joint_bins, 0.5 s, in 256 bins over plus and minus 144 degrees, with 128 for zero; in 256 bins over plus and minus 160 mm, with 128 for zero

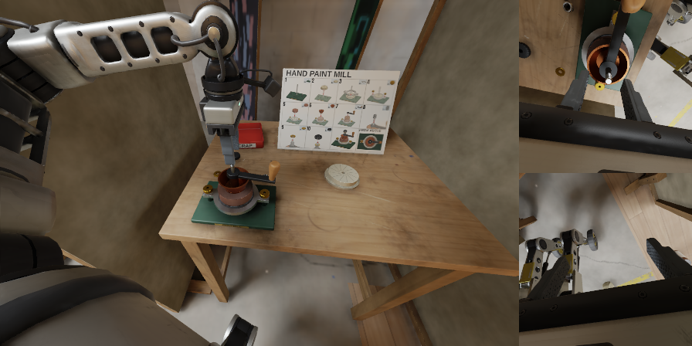R joints 18 130 -22 131 121 -67 20, 269 -380 155, 0 0 -100, 0 -100 0, 110. L joints 114 57 -97 115 -73 96 -10, 380 225 187, 1 0 -100, -94 -35 -1, 46. Torso joints 372. Base. Head 25 42. Camera 115 35 411, 67 31 -67, 42 -91 0

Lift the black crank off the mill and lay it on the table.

128 128 128 128 128 128 128 255 127 129 128 129 127 127 128 107 128 128 128 128 128 128
